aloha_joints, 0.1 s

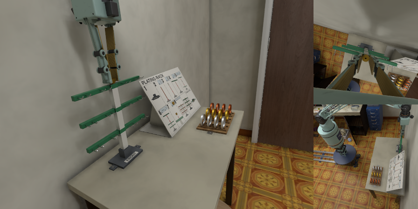R joints 5 57 52 0 71 -13, 1055 -83 330, 0 0 -100, 14 -99 0, 29. Torso joints 157. Camera 622 302 404, 53 -78 -33, -84 -53 -10
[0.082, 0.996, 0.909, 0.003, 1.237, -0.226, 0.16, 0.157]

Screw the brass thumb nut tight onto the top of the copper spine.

[0.082, 0.997, 0.906, 0.003, 1.239, 0.130, 0.00, 0.157]
